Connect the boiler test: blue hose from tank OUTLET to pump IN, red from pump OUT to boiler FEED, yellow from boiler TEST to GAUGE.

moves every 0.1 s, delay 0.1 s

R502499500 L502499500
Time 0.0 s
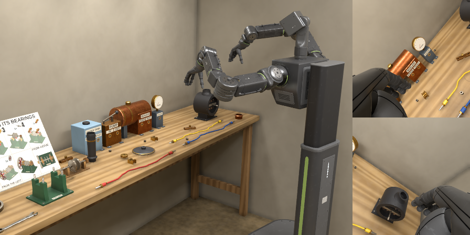C516 R593603909500600500436500577081t513490603i518589604m503590605r489590602l476588586e685556897 L527619808500600500563500423081t513510603i518411604m503410605r489410602l476412586e555605722

B500501500
B501505501
B503511502
B505517504
B507522505
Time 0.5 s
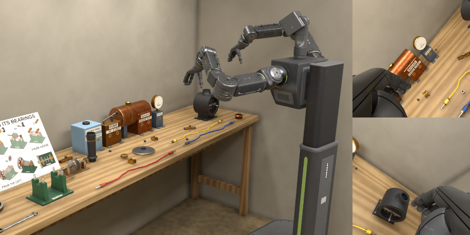C516 R591603908500600500436500577081t513490603i518589604m503590605r489590602l476588586e683556896 L525619807500600500564500423081t513510603i518411604m503410605r489410602l476412586e554605721

R498500498 B508527506
B509532507
B510536508
B511541508
B512545509
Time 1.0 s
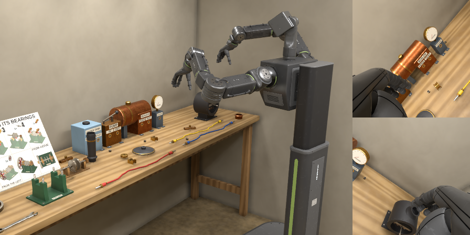C516 R572603899500600500434500575081t513490603i518589604m503590605r489590602l476588586e665556890 L508619796500600500566500425081t513510603i518411604m503410605r489410602l476412586e541605712

B513549511
B515553512
B516556512
B516559512
B516561513
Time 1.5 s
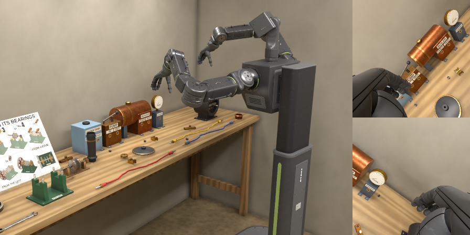C516 R541603882500600500431500573081t513490603i518589604m503590605r489590602l476588586e636556878 L481619777500600500569500427081t513510603i518411604m503410605r489410602l476412586e518605695

B517563513
B518564514
B518565514
B518566514
B518566514
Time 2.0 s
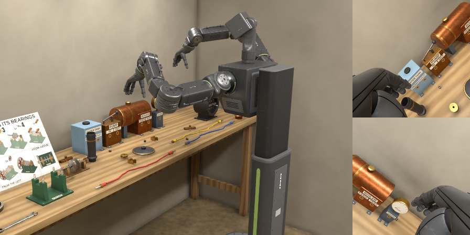C516 R504603860500600500428500569081t513490603i518589604m503590605r489590602l476588586e600556861 L450619752500600500572500431081t513510603i518411604m503410605r489410602l476412586e492605673

B518566514
B517565514
B517564514
B517562513
B517560513
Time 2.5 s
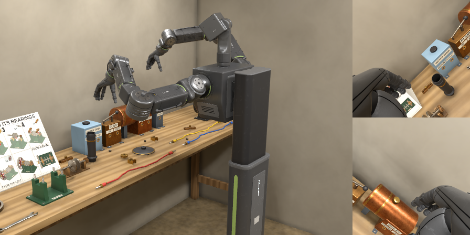C516 R467603836500600500424500565081t513490603i518589604m503590605r489590602l476588586e563556842 L419619725500600500576500435081t513510603i518411604m503410605r489410602l476412586e465605648

B516557512
B515554512
B513551511
B512547510
B512543509
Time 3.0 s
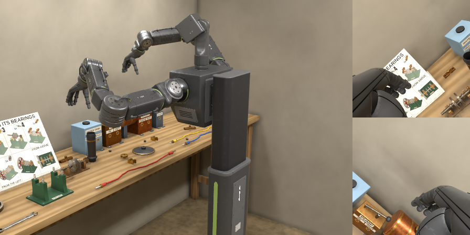C516 R437603815500600500421500562081t513490603i518589604m503590605r489590602l476588586e532556824 L394619702500600500579500438081t513510603i518411604m503410605r489410602l476412586e443605626

B511539508
B510534507
B508529506
B507524506
B505520504
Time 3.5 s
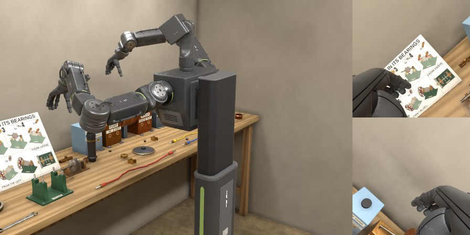C516 R419604800500600500420500559081t513490603i518589604m503590605r489590602l476588586e513556812 L379619686500600500580500440081t513510603i518411604m503410605r489410602l476412586e429605611

B504514503
B503508502
hold
hold
hold
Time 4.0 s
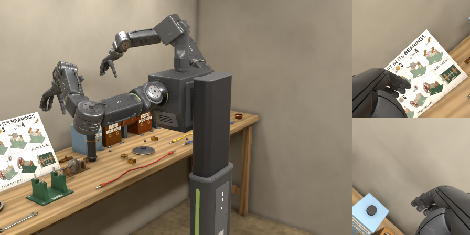C516 R414603796500600500419500559081t513490603i518589604m503590605r489590602l476588586e506556807 L375619682500600500581500441081t513510603i518411604m503410605r489410602l476412586e424605605

hold
hold
hold
hold
hold
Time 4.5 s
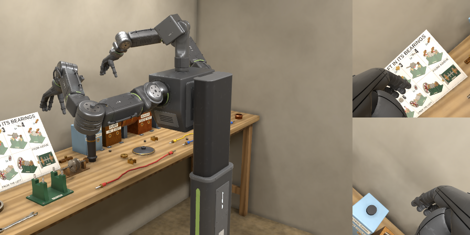C516 R414603796500600500419500559081t513490603i518589604m503590605r489590602l476588586e506556807 L375619682500600500581500441081t513510603i518411604m503410605r489410602l476412586e425605606

hold
hold
hold
hold
hold
Ri501500500r500491501l500498501
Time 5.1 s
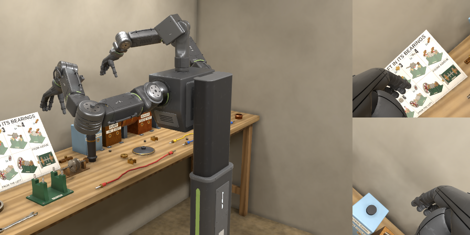C516 R414603796500600500419500559081t513490603i518589604m503590605r489590602l476588586e506556807 L375619682500600500581500441081t513510603i518411604m503410605r489410602l476412586e425605606

Rm501500500r500464495l502480506
Ri502500500m502500500r502446473l505455497
Rr502457456l506449473
Rl503468461
Rl502489471
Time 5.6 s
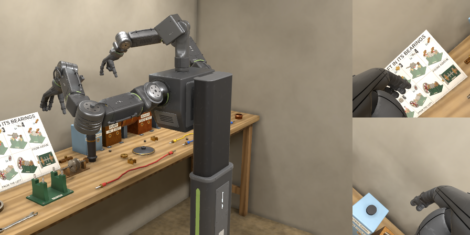C516 R414603796500600500419500559081t513490603i520589604m505590605r491534569l482535573e506556807 L375619682500600500581500441081t513510603i518411604m503410605r489410602l476412586e425605606

Rl501499488
Ri500499500r500500496l501500495
R506502502t500506501i500491501m500494500l500501496 L502501503501499499500
R511506504t500511501i500486501m500488500 L503504506503497496500
R522514508499500501500t500511501i500486501m500488500 L505510514507494491500
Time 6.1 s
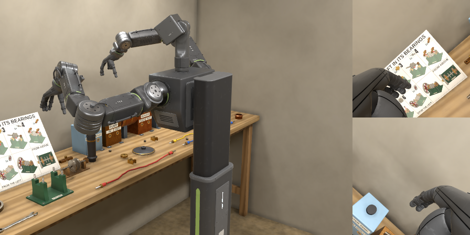C516 R415604796500600500419500559079t513493604i520583605m505586605r491533556l482533551e506556807 L375620682501600501581500442081t513510603i518411604m503410605r489410602l476412586e425605606

R535523513t500512500i500488500m500488500 L507516522511490486500
R548532518499500502500t500511500i500496500m500489500 L510522531515486480500
R557538522t500505500i500497500m500495500e552520527 L512527537518483476500
R562542523498500502500m500499500e558526526 L513531540520481473500
R564544523t500511499i500493499m500496499r500501498l500500499e562533525 L513533541522480472500
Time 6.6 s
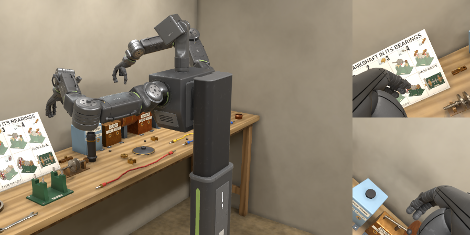C516 R431615803498600499419499559050t513508605i520570606m505570605r491533556l482533550e519561815 L379628694523595520588488455081t513510603i518411604m503410605r489410602l476412586e422602607

R565545523498500501500t500502500i500499500m500498500r500500499l501500500e565548525 L513535541522479472500
R565545523498500501500t500509499i500496499m500494499r500500499e568557520 L513535542522479472500
R566545524498500502500t500497500i500502500m500500501r500500501l500500501e574568512 L514535542522479472500
R565545524i500502500m500501500e576571501 L514535541522480472500e484486517
R566545524499500502500 L513532537520481475500e483482519
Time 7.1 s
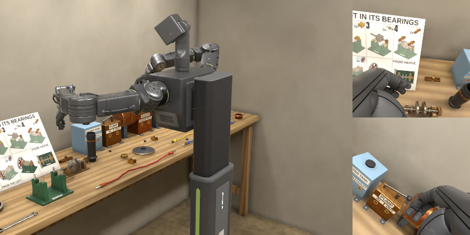C516 R457633812495600496419498559041t513513604i520566605m505567605r491534555l482533550e547580824 L385641712546569556589462473081t513510603i518411604m503410605r489410602l476412586e418599611

R565545524499501501500m500501500 L511528532517483478500e482481522
R565545523499501501500e575558462 L508520522513487484500e486485520
R565545523499501501500e570550453 L506512512
R565545523499500501500
R566544524499500502500
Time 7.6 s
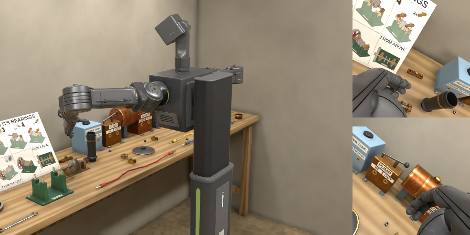C516 R483652822492600495419496559045t513511604i520568605m505569605r491534556l482533550e578607814 L389650724549544576581445480081t513510603i518411604m503410605r489410602l476412586e412593619

R566544524 L501499500
R565544524499501502500e539514445 L500499500
R564545523e530506453
R562546522499501502500e522501462
R555548520e513501475
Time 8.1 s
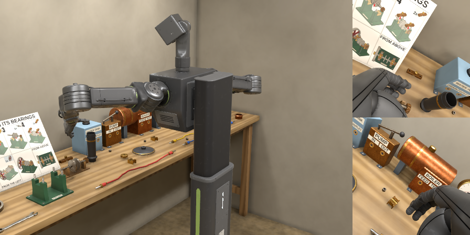C516 R509671831489599493420495559045t513510604i520568605m505569605r491534556l482533550e598616791 L389650724548543576581445480081t513510603i518411604m503410605r489410602l476412586e411592620

R545549516e506502487
R532548511500500500500e500504498
R519545506e496505506
R509534503
R504520501
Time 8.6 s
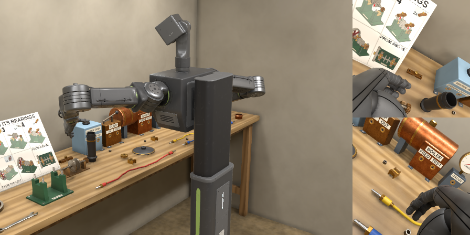C516 R524690837487599492420495559045t513510604i520568605m505569605r491534556l482533550e601616785 L389650724548543576581445480081t513510603i518411604m503410605r489410602l476412586e411592620

hold
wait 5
R500499499 L501499499
hold
hold
R501499499
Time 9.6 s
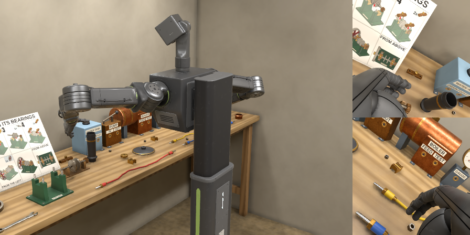C516 R524694837488599492420495559045t513510604i520568605m505569605r491534556l482533550e600617787 L389650724548543576581445480081t513510603i518411604m503410605r489410602l476412586e411592619

Re499489506
Re495474517
R501499500e491463525
Re487462528
Re486467526
Re485472522 Le500501500
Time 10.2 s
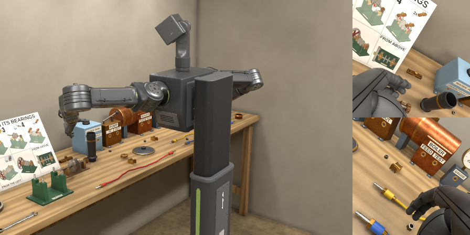C516 R524693837488599492420495559045t513510604i520568605m505569605r491534556l482533550e598608793 L389650724548543576581445480081t513510603i518411604m503410605r489410602l476412586e411592620

R500500498e486478518
Re488484514
hold
Re494491507
hold
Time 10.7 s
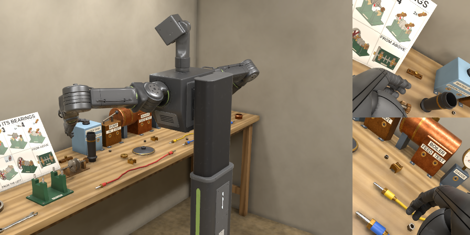C516 R524694837488599492420495559045t513510604i520568605m505569605r491534556l482533550e593599800 L389650724548543576581445480081t513510603i518411604m503410605r489410602l476412586e411593619

hold
Re497497503 L501500499
hold
hold
hold
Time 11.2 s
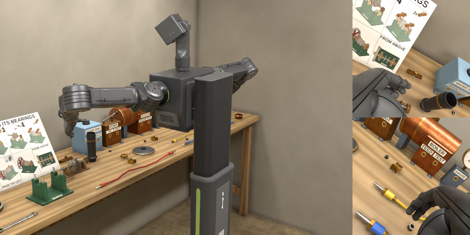C516 R524694837488599492420495559045t513510604i520568605m505569605r491534556l482533550e591597802 L389650724548543576581445480081t513510603i518411604m503410605r489410602l476412586e411592619

Re498497502
hold
hold
hold
Re500500500
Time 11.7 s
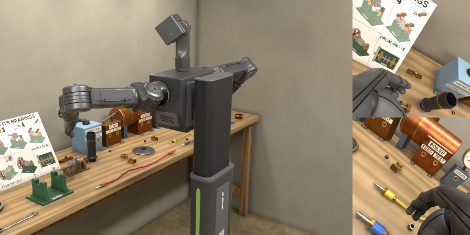C516 R524694837488599492420495559045t513510604i520568605m505569605r491534556l482533550e591596802 L389650724548543576581445480081t513510603i518411604m503410605r489410602l476412586e411592619

Rt500502500i500498500m500498500e500500500
R500504499t500506500i500495500m500495500e500504501
R498510499500501500500m500495500e498510503
R496517498i500495500m500495500e497517505
R495522497500502500500t500504500i500495500m500495500e494519507
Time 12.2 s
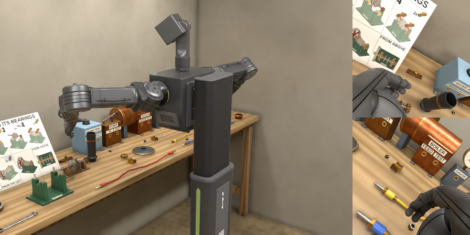C516 R524695837488599492420495560037t513515604i520565605m505565605r491534556l482533550e591597803 L389650724548543576581445480081t513510603i518411604m503410605r489410602l476412586e411592619

R495525497i500495500m500495500e494521506 Le500500501
R495525497t500504500i500495500m500495500e494522505
R496521498500501501500t500504500i500495500m500495500e496520503
R498517499t500504500i500495500m500495500
R500510499t500504500i500495500m500495500
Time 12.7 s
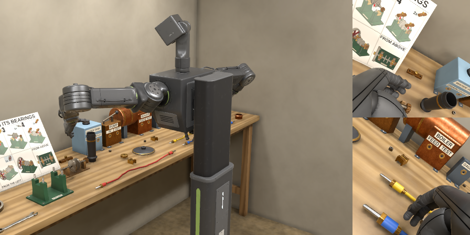C516 R522704836487599492421495561025t513520604i520557605m505557605r491534556l482533550e589606805 L389650724548543576581445480081t513510603i518411604m503410605r489410602l476412586e411592619

Rt500504500i500495500m500495500
Rt500504500i500495500m500495500
Rt500504500i500495500m500495500
R500500499t500504500i500495500m500495500
Rt500504500i500495500m500495500
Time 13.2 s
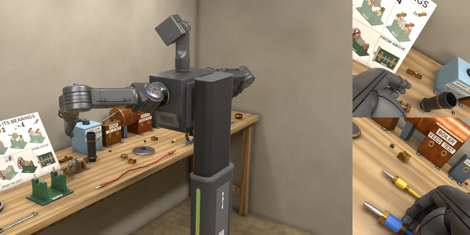C516 R522707836487599492421495561012t513525604i520550605m505549605r491534556l482533550e589608805 L389650724548543576581445480081t513510603i518411604m503410605r489410602l476412586e411592619

Rt500504500i500494500m500495500
Rt499500500i500500499m500494500
Rm500494499
Rm500493499
Rt500509498i499495500m500496498r500500499l501500499
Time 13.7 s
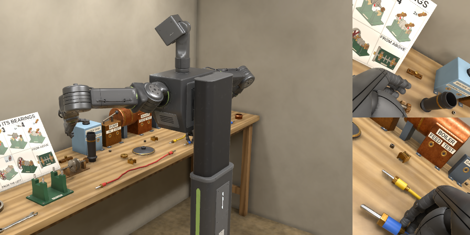C516 R521707836487599492421495561007t513525605i520546605m505544606r491534556l482533550e589608805 L389650724548543576581445480081t513510603i518411604m503410605r489410602l476412586e411592619

Rt501516495i499491498m499494496r500500498l501500498
Rt502523492i498489496m499492494r500500497
Ri498490495l500500498
R501495500t501516495i498494498m499493496r500500498l500500498 L502495500
R500490499t500511497i499496499m497495497r500500498 L503490501499500500500
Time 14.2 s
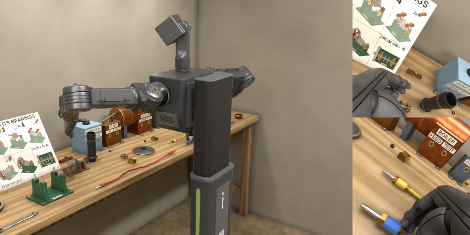C516 R522707836487599492421495561004t513527605i520543605m507543606r492534553l482533548e589608805 L389650724548543576581445480081t513510603i518411604m503410605r489410602l476412586e411592619

R497481497500502500500r500500498l501500498 L506482502498500499500
R491473493498503500500r500500498 L508475504497501499500
R478467486496506499500r500500498l500500498 L509471504497501499500
R465465478494509499500 L509472505497501499500
R453466470491513499500t501513496i498495498m500493497r500501498l500500498 L506480503
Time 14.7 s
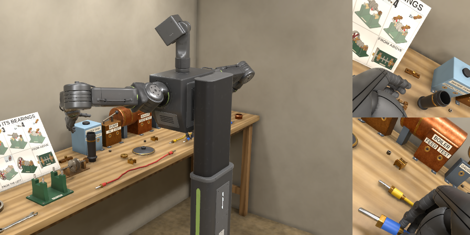C516 R519699834487599491423496564005t512526605i520543605m505544606r492533550l482533546e588601806 L391643725549545575580443481081t513510603i518411604m503410605r489410602l476412586e412590619

R446468464489515499500t501515496i498494498l500501498 L504489501
R442469460488516499500t502517495i498493497m500492496r500501498
R441469459488517499500t502519494i498492497m499491495
R440470460487517499500t502521492i498491496m499490494r500501499l500501499 L501499499
R439472461487518499500t502522492m499489494
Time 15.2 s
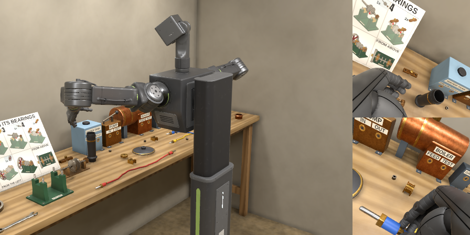C516 R497686821485597480438507579004t513527605i520543605m505544606r492534548l482534543e580599813 L392638726550546574580443482081t513510603i518411604m503410605r489410602l476412586e413588619

R438476463487519500500i497491496e447535527
R436479465487521500500r500501499e437536526 Le500500500
R433483467486522501500
R432486469486523502500
R431488469485524503500i498490496e419526511
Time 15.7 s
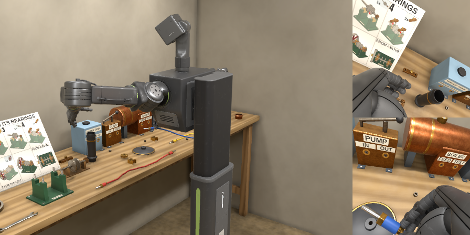C516 R470677806478592467462523590004t513527605i519543605m507543606r492536547l482535542e559614823 L392638726550546573580442482081t513510603i518411604m503410605r489410602l476412586e412588619

R431489468485524503500e415511507
R431489468485524503500e413495503
R431489469485524502500e414483498
R434491472485524501500e419476492
R439493476485524500500e429479487
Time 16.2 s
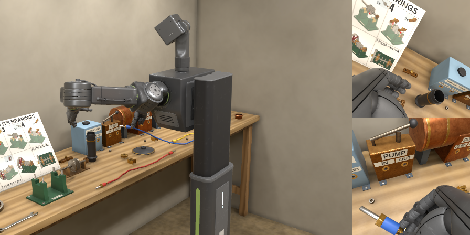C516 R441672793462582458492543590004t513527605i520543605m507543606r492536547l482535542e525618827 L392638726550546573580443482081t513510603i518411604m503410605r489410602l476412586e412588619

R449499485484524498500e445490485
R460506494483524496500e458496485
R471514503482524494500e471500488
R479519510482523492500e480504490
R485525513484519493500
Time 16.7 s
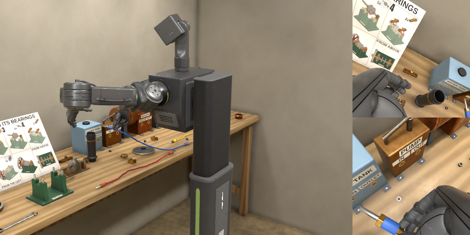C516 R419673787450574455523562575004t513527605i520543605m507543606r492536547l482535542e502613822 L392638726550546574580442482081t513510603i518411604m503410605r489410602l476412586e413588619

R489529512487515494500
R492534510491510496500
R494536508
R495534506t501520493i498492497m497490495
R497529504t500514496i498495498m498493497r500500501l500500501
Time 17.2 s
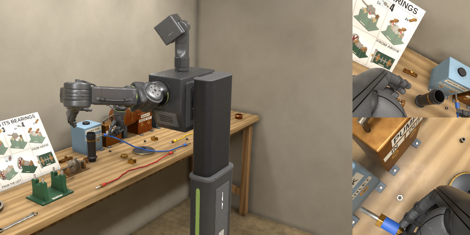C516 R414685792446570453542571557004t513527605i520543605m507543606r492536547l482535542e498620818 L392638726550546574580442482081t513510603i518411604m503410605r489410602l476412586e413588619

R498519502r500500502l501500502
R500510501t501512497i499496499m501494497r500499503l501499502
Rl501499502
Rt501513496m499493497
Rt500514496i498494498r499500499l500500499
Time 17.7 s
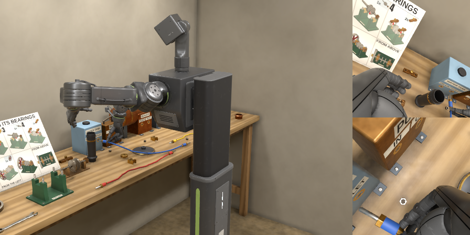C516 R412693793446570453543571556004t513526605i520543606m506543606r492535549l482534545e496624816 L392638726550546574580442482081t513510603i518411604m503410605r489410602l476412586e413588619

hold
Rr500501498l500501499
hold
R502499501 L502499501
hold
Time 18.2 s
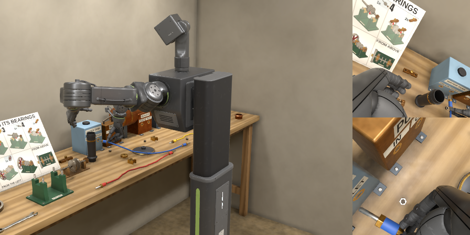C516 R412693793446570453543571556004t513526606i520542606m506543606r492536548l482535544e496624816 L392638726550546574580442482081t513510603i518411604m503410605r489410602l476412586e413588619

hold
R502499500
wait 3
R502501502500502500500
R502502504501504501500 L502499500
R503503506501505501500
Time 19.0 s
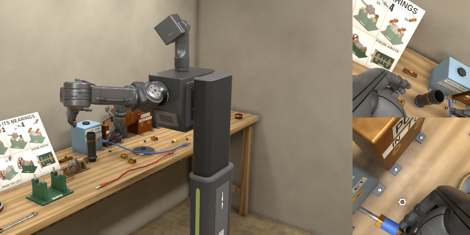C516 R413693793446570453543571556004t513526606i520542606m506543606r492536548l482535544e497624816 L392638726550546574580442482081t513510603i518411604m503410605r489410602l476412586e412588619

R502503506501505502500
R500502506
R497500505
R494499506
R493499506
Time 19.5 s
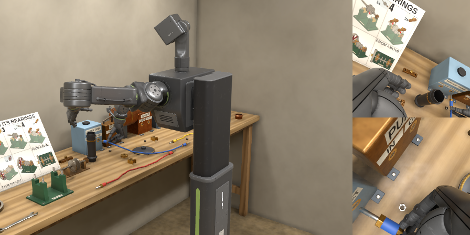C516 R412694796442569457545571555004t513526606i520542606m506543606r492536548l482535544e497625816 L392638726550546574580442482081t513510603i518411604m503410605r489410602l476412586e412588619

hold
R497499502
hold
hold
hold
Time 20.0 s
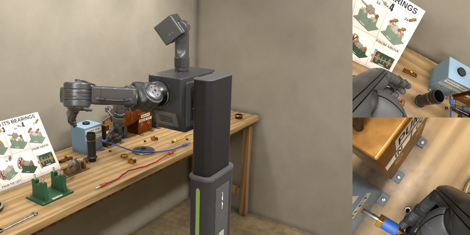C516 R410694797442569457545571554004t513526606i520542606m506543606r492536548l482535544e496625815 L392638726550546574580442482081t513510603i518411604m503410605r489410602l476412586e412588619

R499500501i499495498r500500501
R496501502r500499501l500499501
R493501504r500499502
R490500506l500499501
R489499508l500500501
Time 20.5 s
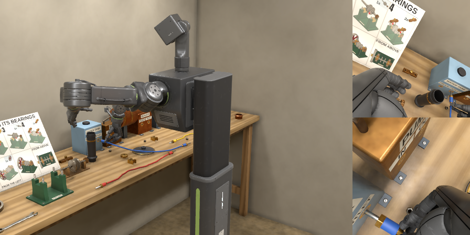C516 R409695798442569457545571555004t513526606i520541605m506543606r492535549l482534544e495625814 L392638726550546574580442482081t513510603i518411604m503410605r489410602l476412586e412588619

R488499510
R487500510r500500501l501500501
R486499511
Rm499494497r500500501l500500501 L500500501499500500500
R492499506
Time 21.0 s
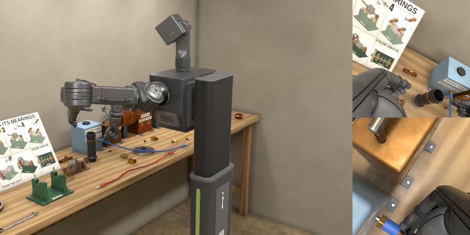C516 R405695801443570457545571555003t512525606i519540605m506542606r492535551l482534546e491626812 L393637726550546574580443482081t513510603i518411604m503410605r489410602l476412586e412588619

Rr500500501l500500501
hold
hold
R497499503
R499498502t502508498i501505501m499502499r500499501l500500501
